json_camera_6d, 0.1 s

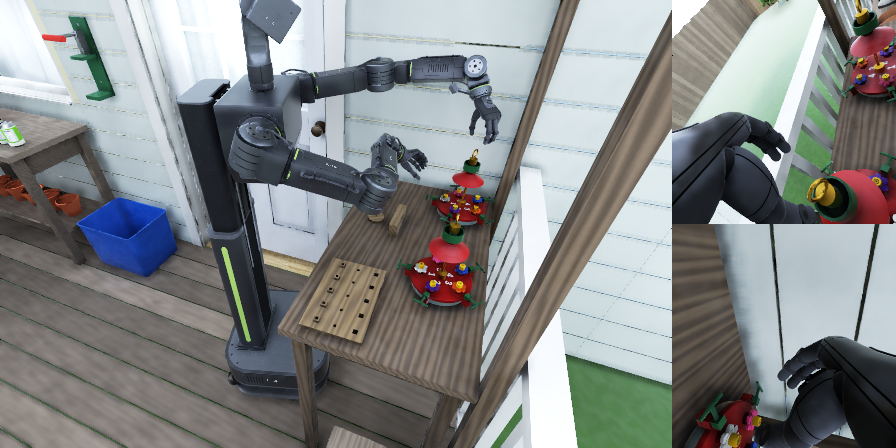R 296 -184 1248, 68 67 29, 30 -63 72, 47, tips 13 10 105, 17 69 105, 3 69 105, -10 70 102, -23 71 92. L 452 -275 1097, 0 79 62, -41 -57 72, 54, tips 13 -6 104, 20 -73 105, 5 -73 106, -8 -34 55, -18 -33 50. Base. Camera 774, 0 -78 -62
{"right": {"position": [0.296, -0.184, 1.248], "rotation": [-0.664, 0.405, 0.629, 0.301, -0.625, 0.720], "gripper": 0.047, "thumb": [0.013, 0.010, 0.105], "index": [0.017, 0.069, 0.105], "middle": [0.003, 0.069, 0.105], "ring": [-0.010, 0.070, 0.102], "little": [-0.023, 0.071, 0.092]}, "left": {"position": [0.452, -0.275, 1.097], "rotation": [-0.912, 0.252, -0.323, -0.410, -0.565, 0.716], "gripper": 0.054, "thumb": [0.013, -0.006, 0.104], "index": [0.020, -0.073, 0.105], "middle": [0.005, -0.073, 0.106], "ring": [-0.008, -0.034, 0.055], "little": [-0.018, -0.033, 0.050]}, "base": [0.000, 0.000, 0.000]}

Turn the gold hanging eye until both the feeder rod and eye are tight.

{"right": {"position": [0.296, -0.184, 1.248], "rotation": [-0.664, 0.404, 0.629, 0.301, -0.626, 0.720], "gripper": 0.047, "thumb": [0.013, 0.009, 0.105], "index": [0.017, 0.069, 0.105], "middle": [0.003, 0.069, 0.105], "ring": [-0.010, 0.070, 0.102], "little": [-0.023, 0.072, 0.091]}, "left": {"position": [0.447, -0.281, 1.086], "rotation": [-0.912, 0.252, -0.323, -0.410, -0.565, 0.716], "gripper": 0.054, "thumb": [0.013, -0.006, 0.104], "index": [0.020, -0.073, 0.106], "middle": [0.005, -0.073, 0.106], "ring": [-0.008, -0.034, 0.055], "little": [-0.018, -0.033, 0.050]}, "base": [0.000, 0.000, 0.000]}
